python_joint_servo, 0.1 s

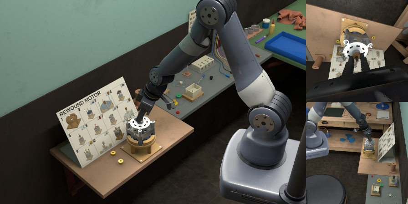R joints 10 39 104 21 16 -34, 521 -61 168, 38 3 -92, -8 100 0, 21. Torso joints 496. Base. Camera 54 1064 1189, 27 -74 -62, -94 -34 -1
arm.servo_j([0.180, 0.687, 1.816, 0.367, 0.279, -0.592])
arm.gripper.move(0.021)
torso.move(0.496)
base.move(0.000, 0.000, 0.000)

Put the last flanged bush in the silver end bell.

arm.servo_j([0.176, 0.707, 1.809, 0.331, 0.289, -0.556])
arm.gripper.move(0.010)
torso.move(0.494)
base.move(0.000, 0.000, -0.001)
